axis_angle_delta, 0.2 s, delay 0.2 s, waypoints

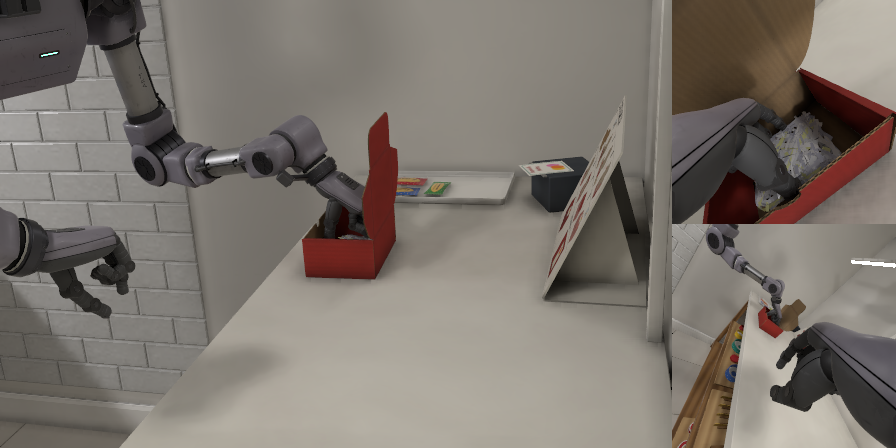R 476 -199 161, 13 37 -92, -2 93 37, 13, tips 15 27 124, 22 66 125, 5 44 74, -11 40 66, -27 38 59. L 449 360 19, 0 0 -100, -97 -24 0, 58, tips 15 4 125, 25 -94 126, 5 -44 63, -12 -42 56, -28 -39 52. Base. Camera 1304 -819 588, -57 75 -34, 81 58 -8

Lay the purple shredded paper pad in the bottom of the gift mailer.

right position: -0.1 -0.1 0.0; rotation: 0.38 0.80 0.47 0.6; thumb: 0.0 -0.1 0.0; index: 0.0 0.0 0.0; middle: 0.0 0.0 0.0; ring: 0.0 0.0 0.0; little: 0.0 0.0 0.0
left position: 0.0 0.0 -0.4; rotation: -0.04 -0.11 0.99 0.8; gripper: 5.7; thumb: 0.0 0.1 0.0; index: 0.0 0.1 0.0; middle: 0.0 0.0 0.0; ring: 0.0 0.0 0.1; little: 0.0 0.1 0.0
base: 0.0 0.1 0.0
